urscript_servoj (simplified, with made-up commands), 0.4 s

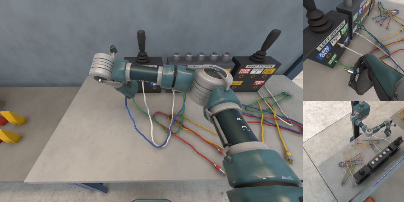R joints 89 4 -85 88 -118 106 -6, 564 125 128, 41 38 -83, 15 -92 -35, 3, tips 17 34 106, 18 58 108, 7 45 62, -10 43 55, -22 42 51. Torso joints 660. Base. Head 0 47. Camera 134 -1 520, 68 0 -73, 0 -100 0
servoj([1.5557, 0.0661, -1.4917, 1.5389, -2.0651, 1.8500, -0.1034])
rq_move(247)
set_thumb([0.017, 0.034, 0.106])
set_index([0.018, 0.058, 0.108])
set_middle([0.007, 0.045, 0.062])
set_ring([-0.010, 0.043, 0.055])
set_little([-0.022, 0.042, 0.051])
set_torso([0.660])
set_base([0.000, 0.000, 0.0000])
set_head([-0.0008, 0.8211])

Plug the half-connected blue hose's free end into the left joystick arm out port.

servoj([1.5487, 0.0193, -1.5025, 1.3036, -2.0823, 1.7988, -0.1261])
rq_move(255)
set_thumb([0.020, 0.049, 0.097])
set_index([0.022, 0.042, 0.097])
set_ring([-0.011, 0.043, 0.056])
set_base([0.000, 0.000, -0.0003])
